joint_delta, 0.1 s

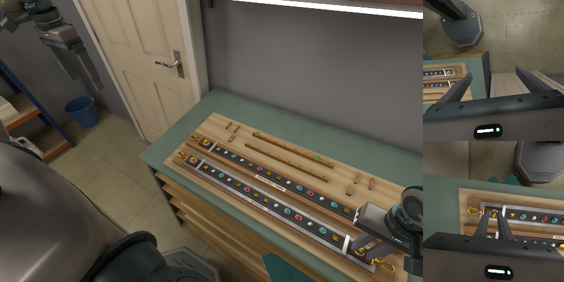R joints 38 87 -47 122 -97 84 -140, 414 -505 61, 0 0 -100, 10 99 0, 23. L joints 118 73 -85 125 -64 111 -123, 401 397 334, 0 0 -100, 0 100 0, 128. Torso joints 719. Base. Camera 118 -285 666, 54 39 -74, 51 -86 -8

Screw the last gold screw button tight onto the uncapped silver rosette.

R498499503500500502381500 B500500500
